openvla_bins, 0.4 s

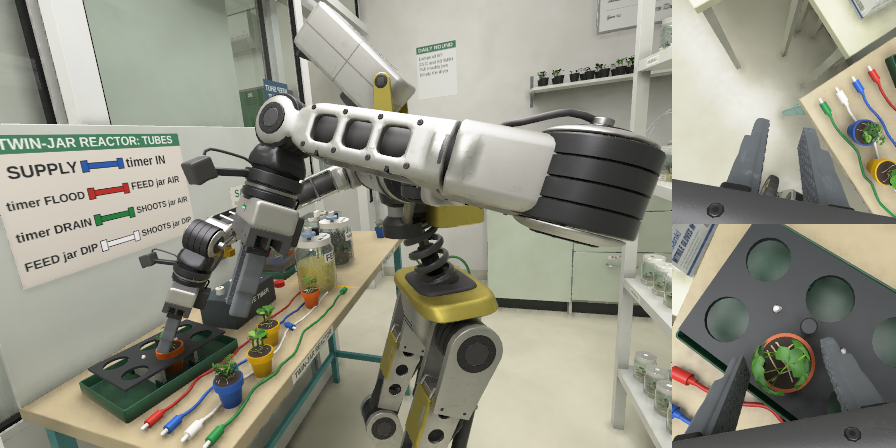R -325 220 698, -37 93 10, -22 -19 96, 59. L -114 89 420, -29 96 4, -39 -15 91, 25. Base. Camera 408, -10 -97 -21

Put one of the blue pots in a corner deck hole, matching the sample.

121 83 158 130 150 132 138 128 128 128 128 128 128 59 128 128 128
